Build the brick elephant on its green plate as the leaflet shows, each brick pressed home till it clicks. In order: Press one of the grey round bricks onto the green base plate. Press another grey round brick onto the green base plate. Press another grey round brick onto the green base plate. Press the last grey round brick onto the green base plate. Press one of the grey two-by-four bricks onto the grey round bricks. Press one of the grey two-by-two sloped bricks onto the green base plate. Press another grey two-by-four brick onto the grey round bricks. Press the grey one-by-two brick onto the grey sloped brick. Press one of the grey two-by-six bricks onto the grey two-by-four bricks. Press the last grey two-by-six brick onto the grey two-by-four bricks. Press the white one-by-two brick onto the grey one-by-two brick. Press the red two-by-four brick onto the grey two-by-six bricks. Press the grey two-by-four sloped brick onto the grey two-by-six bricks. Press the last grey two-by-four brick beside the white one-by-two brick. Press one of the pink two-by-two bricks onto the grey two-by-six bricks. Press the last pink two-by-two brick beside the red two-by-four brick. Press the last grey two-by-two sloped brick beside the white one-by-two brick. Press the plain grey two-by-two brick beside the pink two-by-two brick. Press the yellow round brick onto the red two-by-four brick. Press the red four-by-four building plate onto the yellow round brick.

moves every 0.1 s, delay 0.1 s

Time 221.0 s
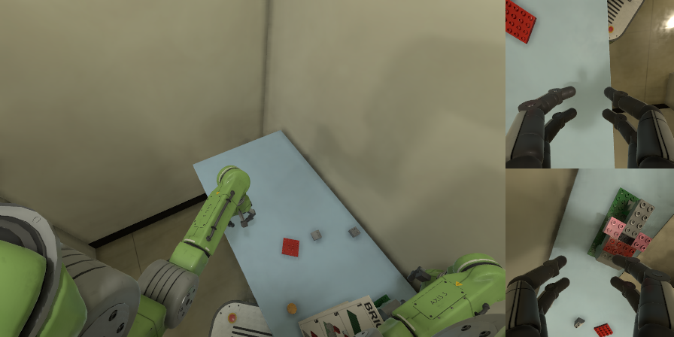C554 R623695278500600499438499421064t519460647i518540647m482539646r482460646e556635240 L488700339500600500406500465040t519528646i518472646m482473646r482528646e461625267

R491503525501519499500
R489503525501519499500
R487503523501519499500
R486503522501519500500
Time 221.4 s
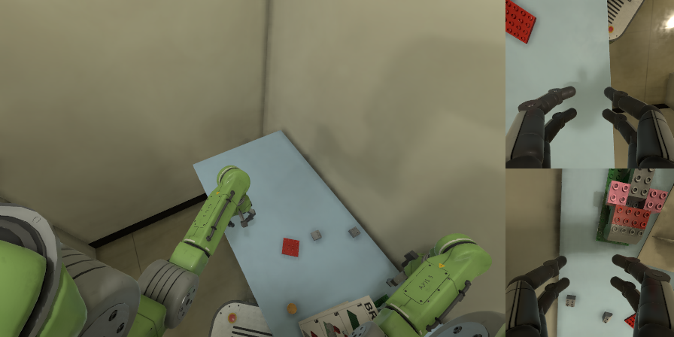C554 R619697290501600499419501442064t519460647i518540647m482539646r482460646e558637242 L488700339500600500406500465040t519528646i518472646m482473646r482528646e461625267

R485502522502519500500
R484502522502519499500
R483502521501519499500
R482502520501519499500
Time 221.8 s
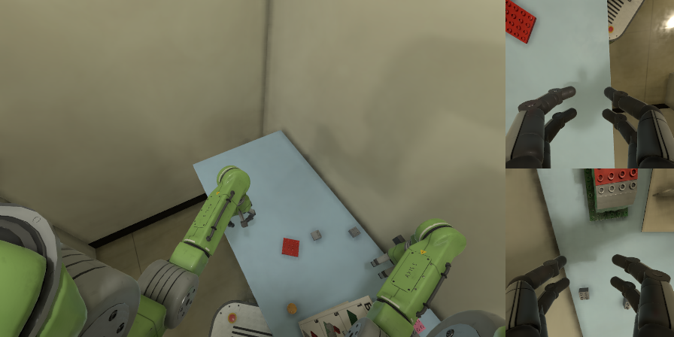C554 R613698300502600500405502468064t519460647i518540647m482539646r482460646e559638243 L488700339500600500406500465040t519528646i518472646m482473646r482528646e461625267

R481502519502519500500
R480502519502519500500
R480502518501519500500
R479503517501519500500
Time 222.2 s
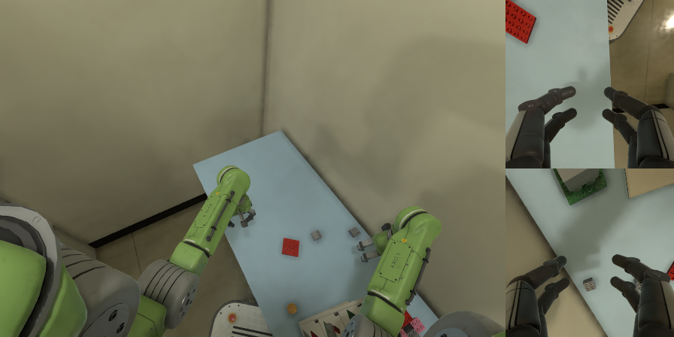C554 R605699309504600501400504496064t519460647i518540647m482539646r482460646e558639245 L488700338500600500406500465040t519528646i518472646m482473646r482528646e461625267

R479502518502519500500
R479502517502518500500
R478503516502518499500
R478504516502519499500
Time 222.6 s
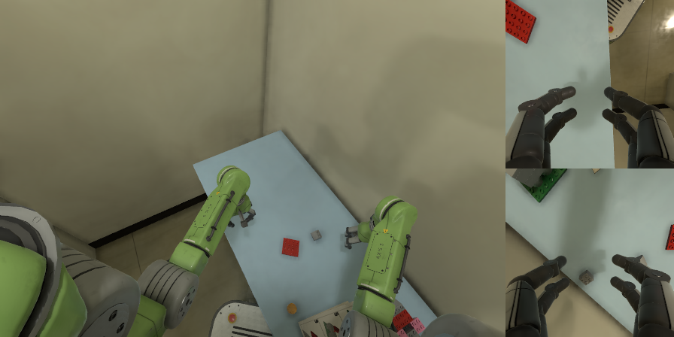C554 R596701317505600501403504525064t519460647i518540647m482539646r482460646e558640247 L488700338500600500406500465040t519528646i518472646m482473646r482528646e461625267

R478504516502519500500
R478504515502519500500
R478506514502519500500
R478507515502519500500
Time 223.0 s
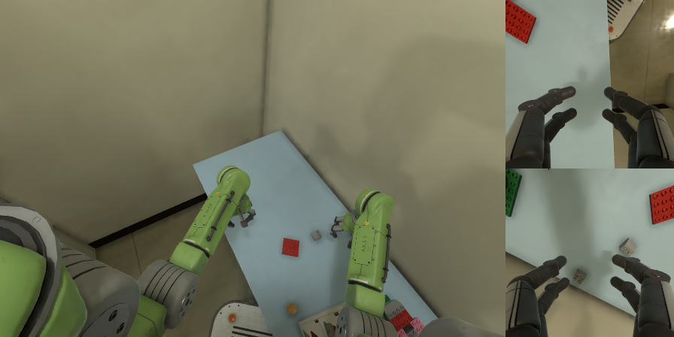C554 R586703324507600501414505551064t519460647i518540647m482539646r482460646e558641250 L488700338500600500406500465040t519528646i518472646m482473646r482528646e461625267

R479509514502518500500
R479511513502518500500
R481513512503519500500
R483515511503518500500
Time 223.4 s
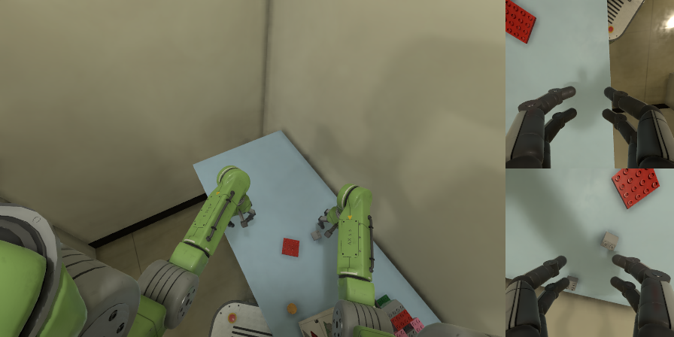C554 R577707330508600501432504573064t519460647i518540647m482539646r482460646e557642254 L488700338500600500406500465040t519528646i518472646m482473646r482528646e461625267

R487516507502516501500
R492515504502513500500
R496513501502510500500
R499509500501507500500
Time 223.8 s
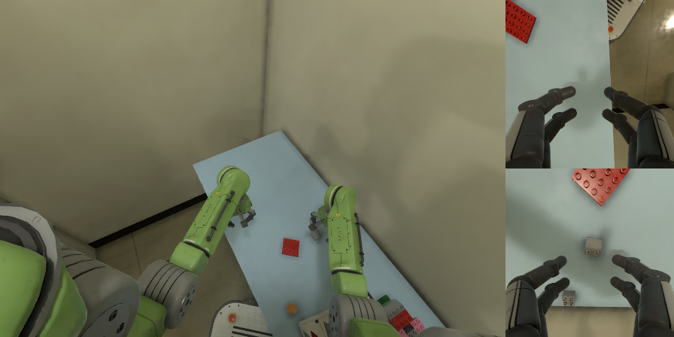C554 R571714334509600502452502588064t519460647i518540647m482539646r482460646e556643256 L489700338500600500406500465040t519528646i518472646m482473646r482528646e461625267

R500504499501504500500
hold
hold
R500500499
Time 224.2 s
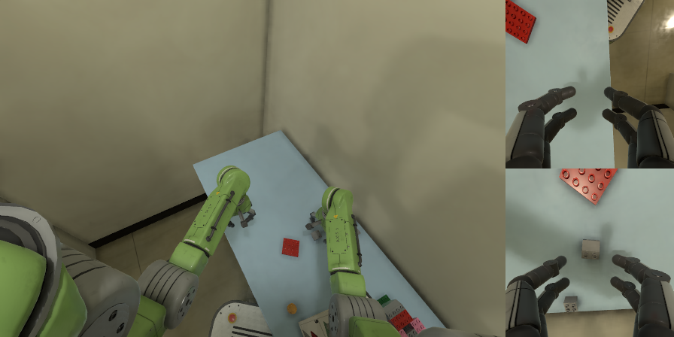C554 R571717334509600503459501591064t519460647i518540647m482539646r482460646e556643257 L488700338500600500406500465040t519528646i518472646m482473646r482528646e461625267

R500501499t500503500i500497500m500497500r500503500e500492502 Le501495502
R500506499500504501500t500508500i500492500m500492500r500508500
R500512499501508501500t500512500i500488500m500488500r500512500
R500517499501508500500t500512500i500488500m500488500r500512500
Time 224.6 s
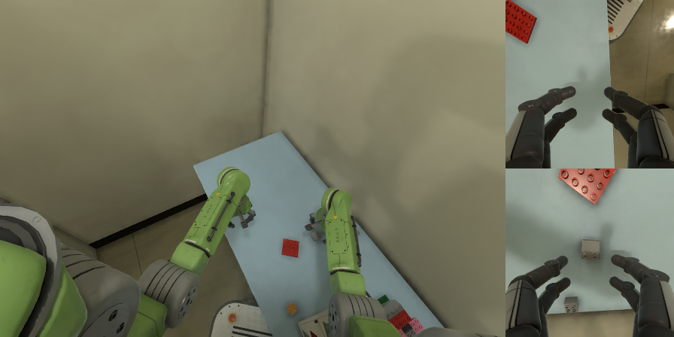C554 R571720334508600503461501592058t519463647i518537647m482537646r482463646e556643257 L489702339500600500406500465040t519528646i518472646m482473646r482528646e461625268

R500517500501504500500t500512500i500488500m500489500r500512500
R499513499t500505500i500495500m500496500r500504500
R500507499t500508498i500489497m500490498r500511497
Rt500517493i500476490m500476491r500524491
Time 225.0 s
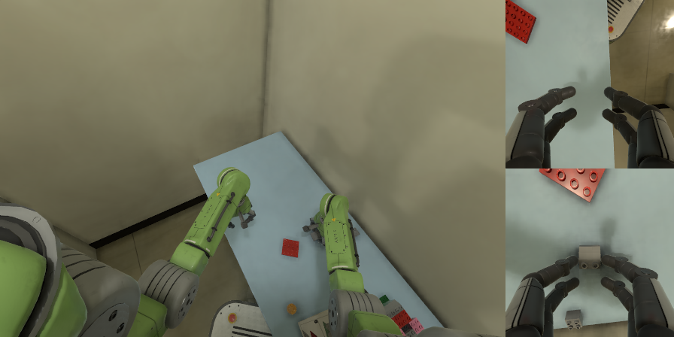C554 R571727334508600503468500595031t519477647i518524647m482524646r482476646e556643259 L488702338500600500406500465040t519528646i518472646m482473646r482528646e461625267

Rt500526488i500464482m500465483r500535483
Rt500526488i500464482m500472485
Rt500526489i500463483m500482491r500518491
R499498499i500464483
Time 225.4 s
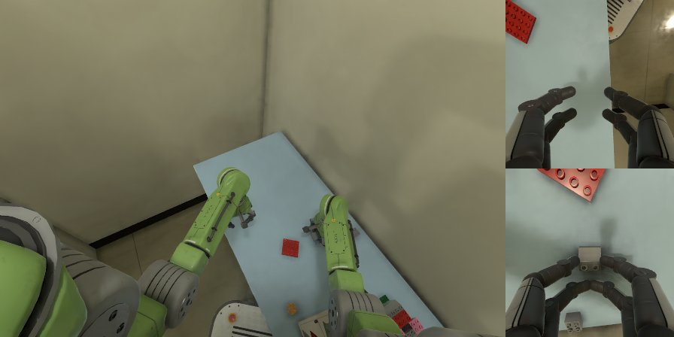C554 R571728334508600503467500595025t519480645i518521645m482505640r482495640e556643259 L488702338500600500406500465040t519528646i518472646m482473646r482528646e461625267

R500492499t500526488i500463481m500482490
R501485498i500462481m500481490r500519490
R503476494500497500500
R505470491499493500500
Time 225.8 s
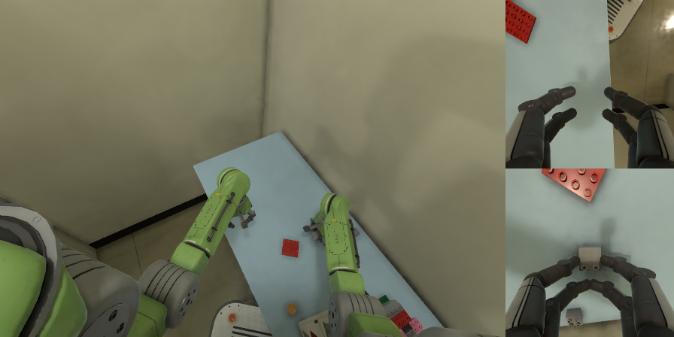C554 R571725334508600503467500595025t519481646i518521646m482505640r482495641e556643257 L488702338500600500406500465040t519528646i518472646m482473646r482528646e461625267

R507468486499488500500
R511469482499484501500
R514473477499482501500
R516477473499481500500
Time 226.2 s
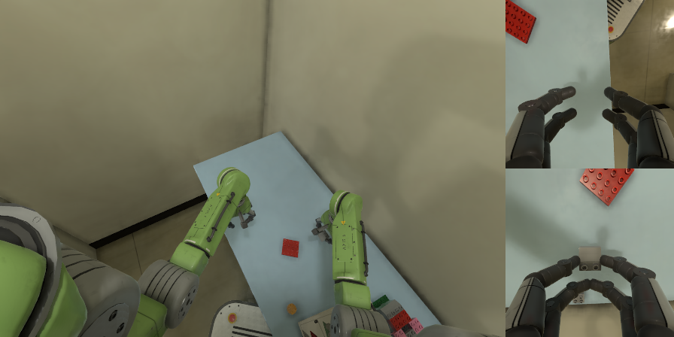C554 R574712328507600504452500588025t519481646i518521646m482505641r482495641e556643250 L488702338500600500406500465040t519528646i518472646m482473646r482528646e461625267

R518481470499481500500
R519485468499481500500
R520489467499481500500
R520492466499481500500
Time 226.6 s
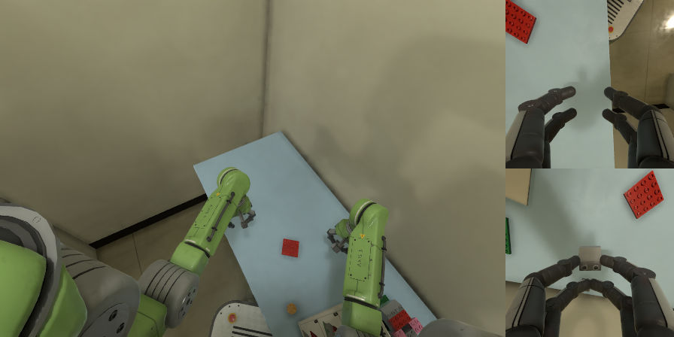C554 R582703316504600505429499571025t519481646i518521646m482505641r482495641e554642240 L488702338500600500406500465040t519528646i518472646m482473646r482528646e461625267

R520495465499481500500
R520497465499481500500
R521498466499481499500
R521499465499481499500
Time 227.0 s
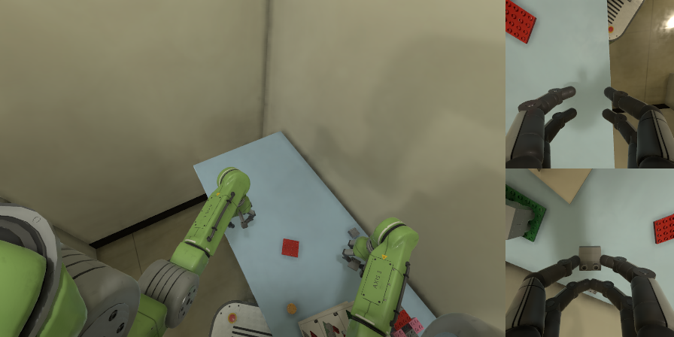C554 R591700302502600506412499547025t519481646i518521646m482505641r482495641e550641232 L488702339500600500406500465040t519528646i518472646m482473646r482528646e461625268

R521500465500481499500
R520500465500481500500
R520500465499481499500
R521500465499481499500
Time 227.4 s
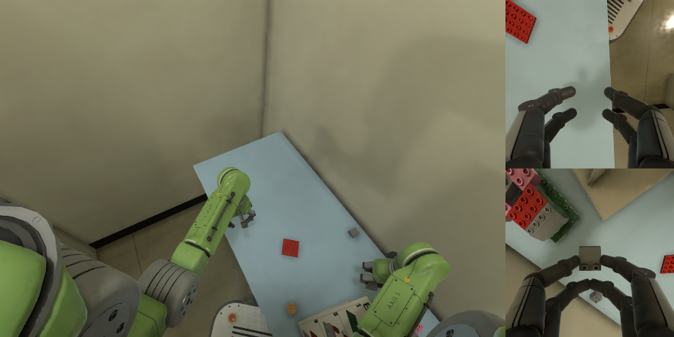C554 R600700287500600507402499521025t519481646i518521646m482505641r482495641e545639229 L488702339500600500406500465040t519528646i518472646m482473646r482528646e461625268

R521500465500481499500
R520500465500482500500
R521500464500481500500
R521500465500481499500
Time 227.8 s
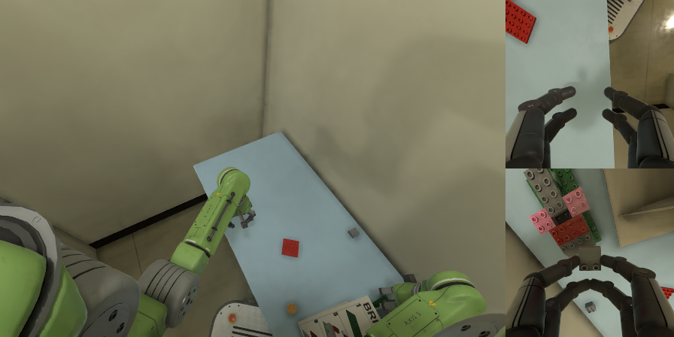C554 R609700273498600508400499493025t519481646i518521646m482505641r482495641e542638232 L488702339500600500406500465040t519528646i518472646m482473646r482528646e461625268

R521500465500481499500
R520500466500482499500
R518499469500484499500
R516499473500487499500
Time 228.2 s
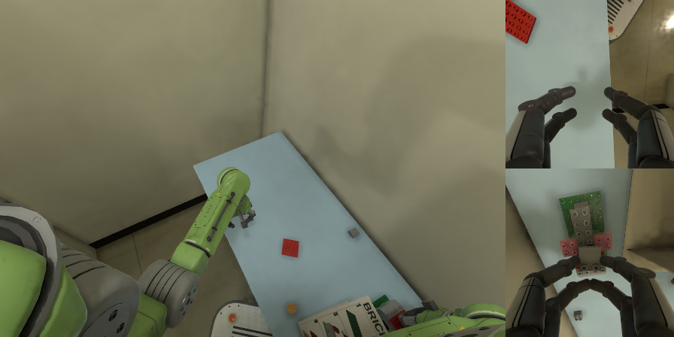C554 R618700258496600509406500465025t519481646i518521646m482505641r482495641e545637236 L488702339500600500406500465040t519528646i518472646m482473646r482528646e461625268

R513500478500492500500
R508501484
R504500491
hold
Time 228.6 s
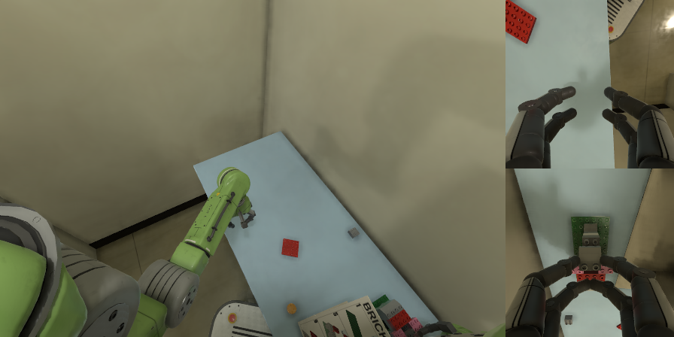C554 R624700249495599509412500453025t519481646i518521646m482505641r482495641e550637238 L488702339500600500406500465040t519528646i518472646m482473646r482528646e461625268

hold
hold
hold
hold
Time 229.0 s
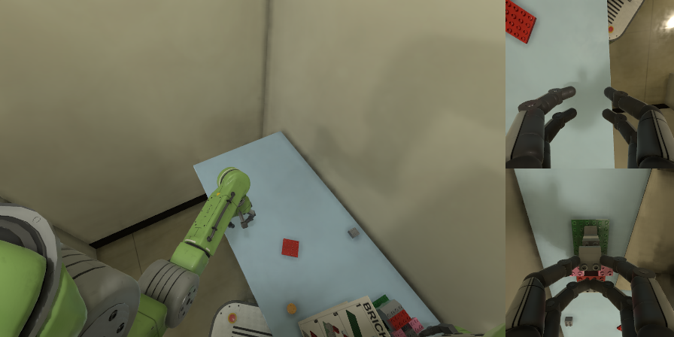C554 R624700248495600508412500453025t519481646i518521646m482505641r482495641e551637238 L488702339500600500406500465040t519528646i518472646m482473646r482528646e461625268

R499500500
hold
hold
R499500499
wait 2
R498501499500500499500
R497504498500501499500
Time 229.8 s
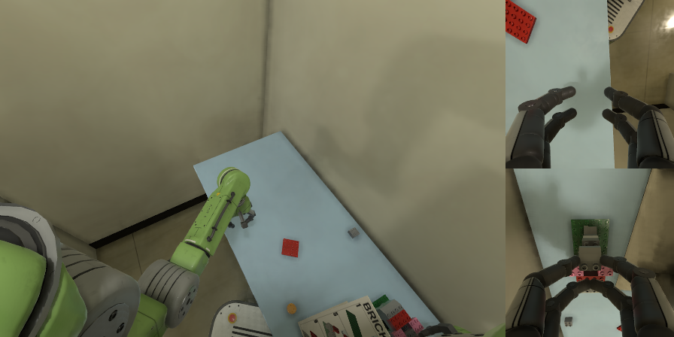C554 R624701248496600508412500453025t519481646i518521646m482505641r482495641e550637238 L488702339500600500406500465040t519528646i518472646m482473646r482528646e461625268

R498507498
R500510499
R500510500
R499508500
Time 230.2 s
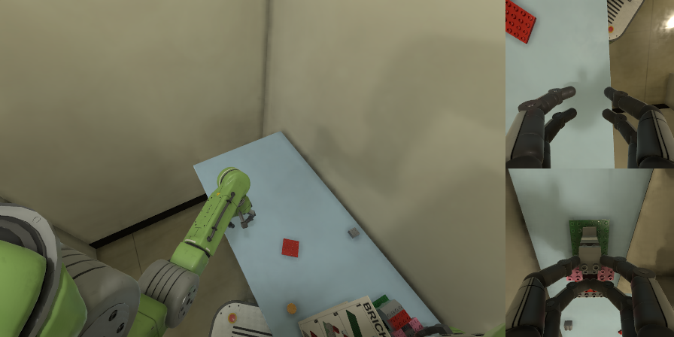C554 R624704248496600508411500454025t519481646i518521646m482505641r482495641e549638238 L488702339500600500406500465040t519528646i518472646m482473646r482528646e461625268

R500505499
R500504499
hold
hold
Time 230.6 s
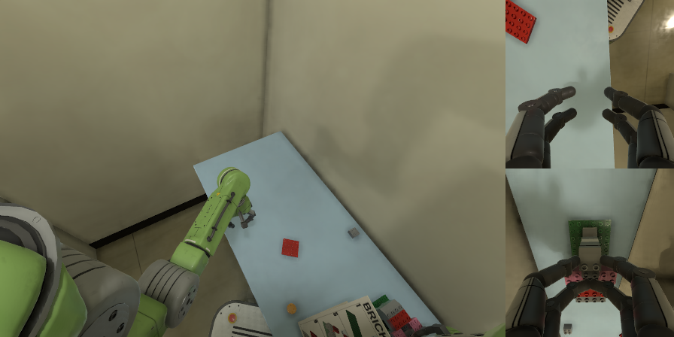C554 R624707248496600508411500454025t519481646i518521646m482505641r482495641e550639238 L488702339500600500406500465040t519528646i518472646m482473646r482528646e461626268

R498504499
R498507499
R497511499
R495514499
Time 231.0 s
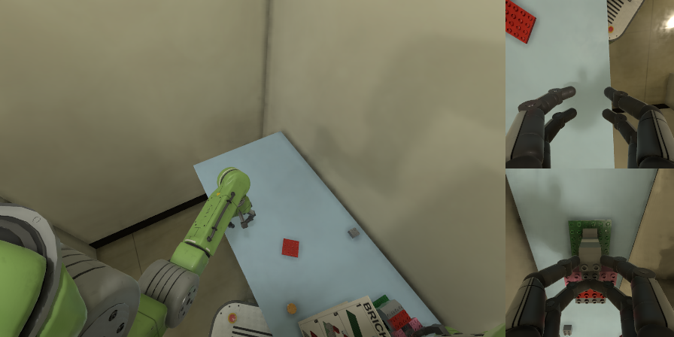C554 R624708248497600508411501454025t519481646i518521646m482505641r482495641e550639238 L489702339500600500406500465040t519528646i518472646m482473646r482528646e462626268

R495512499
hold
R497508499
R498504499
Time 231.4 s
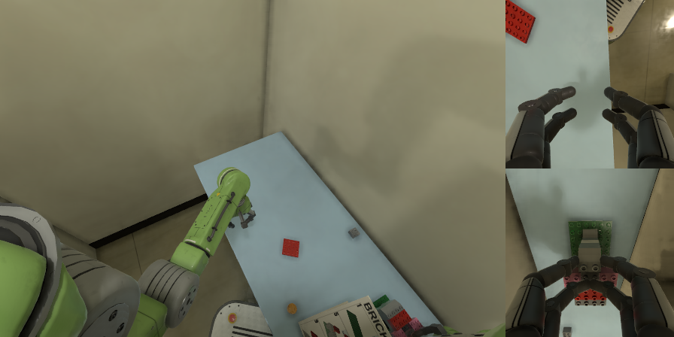C554 R625708248498600507411502454025t519480645i518521645m482505641r482495641e550639238 L489702339500600500406500465040t519528646i518472646m482473646r482528646e462626268

R499502499
R499501499
R499501499
hold
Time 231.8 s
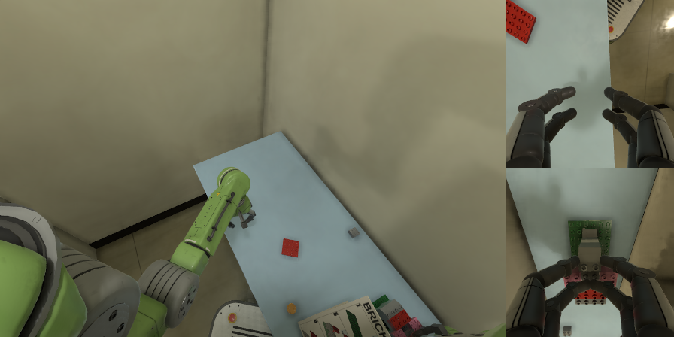C554 R624708248497600508411501454025t519480646i518521645m482505641r482495641e549639238 L488702339500600500406500465040t519528646i518472646m482473646r482528646e461625268

hold
R499501499t500514495i500480493m500490495r500510495
Rt500501500i500499500m500499500r500501500
Rt500499500i500501500m500501500r500499500
R499500499t500499500i500501500m500501500r500499500
R499498499t500498500i500501500m500501500r500499500
R499496500t500498500i500502500m500502500r500498500
R499491502t500493500i500507500m500514502r500486502
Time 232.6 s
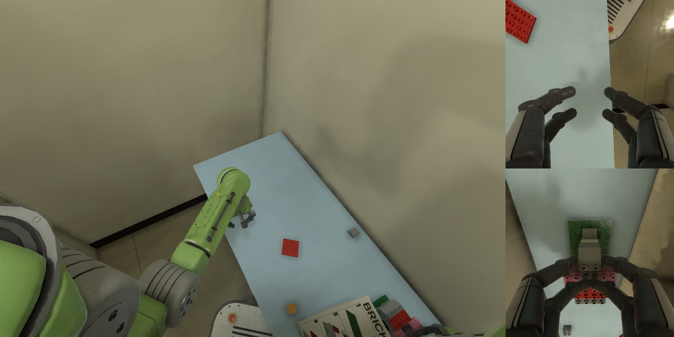C554 R624707248496600508411501454030t519477646i518523646m482508642r482493642e549639238 L488702339500600500406500465040t519528646i518472646m482473646r482528646e461625268

R498486506t500493500m500517503r500483503
R497484515500503500500t500497500i500504500m500515503r500484503
R496484524500507500500i500500501m500509503r500490503
R495487530500511500500m500505502
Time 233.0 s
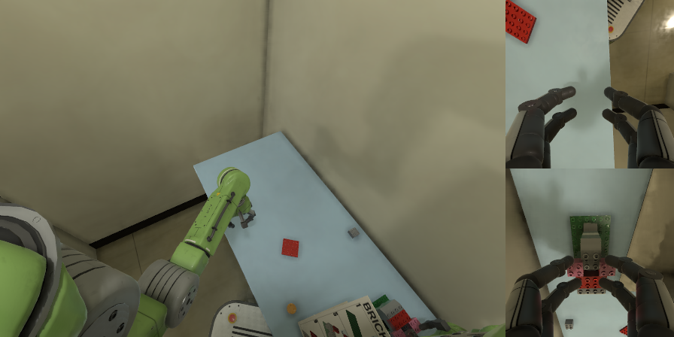C554 R623702251497600508410501456043t519470646i518530646m482523645r482477645e549638238 L488702339500600500406500465040t519528646i518472646m482473646r482528646e461625268

R494490533500515500500m500503501r500497501
R494492534500517500500
R494494536500518500500
R494496538501519500500m500501500
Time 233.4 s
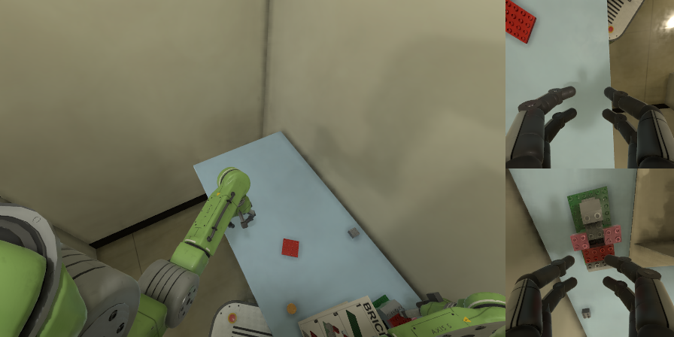C554 R621698266499600507403501475041t519471646i518529647m482528647r482472647e549638237 L488702339500600500406500465040t519528646i518472646m482473646r482528646e461625268

R494497538501519499500
R493497538501519499500
R494498538501519499500
R494499537502519500500
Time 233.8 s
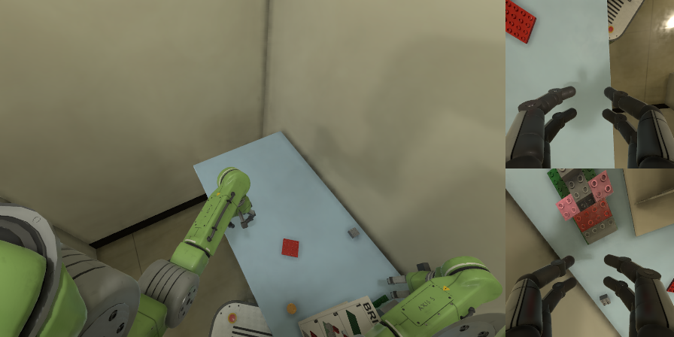C554 R618696283502600507400502504041t519471646i518529647m482529647r482472647e552639237 L488702339500600500406500465040t519528646i518472646m482473646r482528646e461625268

R493499537502518500500
R493500538502518500500
R494501538502519499500
R494501537502519499500
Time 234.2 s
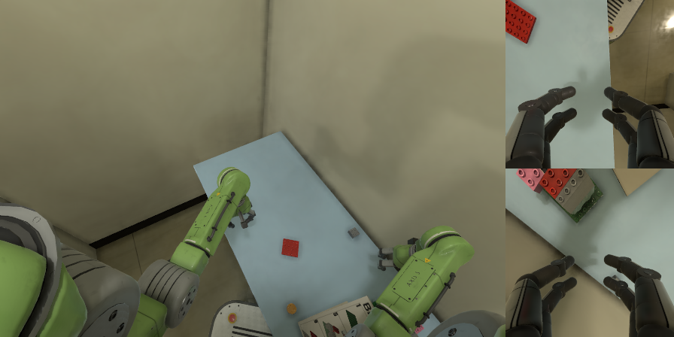C554 R615696300505600507405503532041t519471646i518529647m482529647r482472647e557641242 L488702339500600500406500465040t519528646i518472646m482473646r482528646e461625268

R494503537502519500500
R494505537502519500500
R494508536502518499500
R494512535503518499500
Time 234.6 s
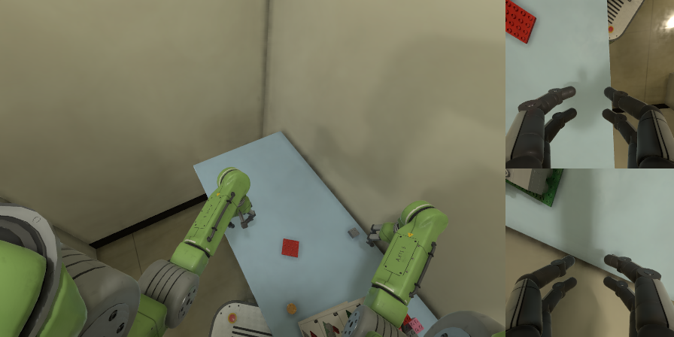C554 R613698316508599506418503558041t519471646i518529647m482529647r482472647e562641250 L488702338500600500406500465040t519528646i518472646m482473646r482528646e461625267

R494516533503519499500
R495520530503519499500
R496524526503518499500
R497526519503516499500
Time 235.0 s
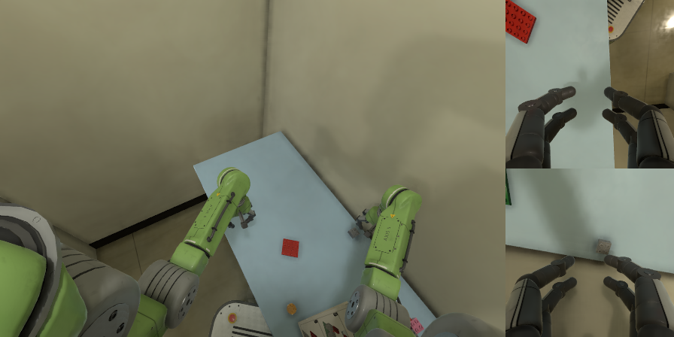C554 R610705331512599506438502578041t519471646i518529647m482529647r482472647e566640260 L488702338500600500406500465040t519528646i518472646m482473646r482528646e461625267

R498525512503512500500
R499521505502507500500
R499516501
R499509500501501500500
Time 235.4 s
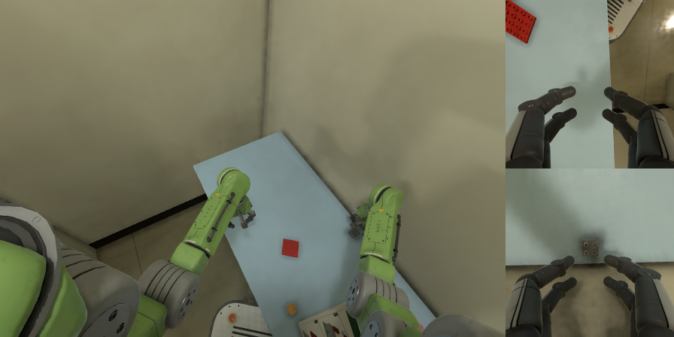C554 R609716338513599506454501589041t519471646i518529647m482529647r482472647e567640265 L488702338500600500406500465040t519528646i518472646m482473646r482528646e461625267

hold
hold
hold
R500499499
hold
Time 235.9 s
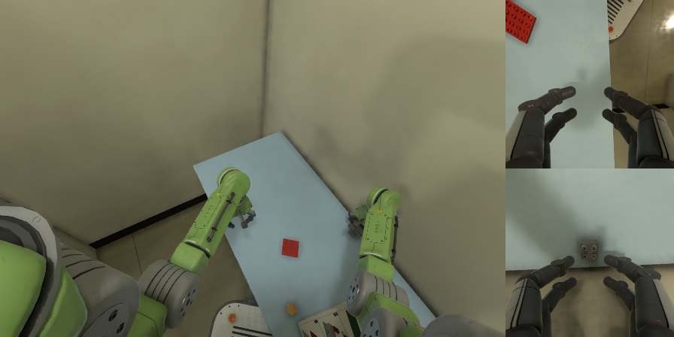C554 R609719338513599507454500589041t519471646i518529647m482529647r482472647e567640266 L488702338500600500406500465040t519528646i518472646m482473646r482528646e461625267

R501499499
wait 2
R499499499
hold
R499500499
R500505499
R500511499
